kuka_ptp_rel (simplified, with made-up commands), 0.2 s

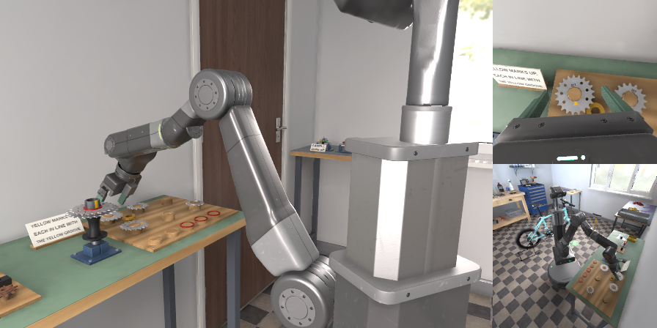R joints -34 36 68 10 43 -17, 636 350 57, 39 41 -82, 72 -69 0, 103. Torso joints 254. Base. Camera -481 353 381, 91 -37 -19, -37 -93 0

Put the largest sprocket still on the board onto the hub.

PTP_REL {A1 -0.17, A2 0.98, A3 0.44, A4 0.13, A5 -1.42, A6 -0.12}
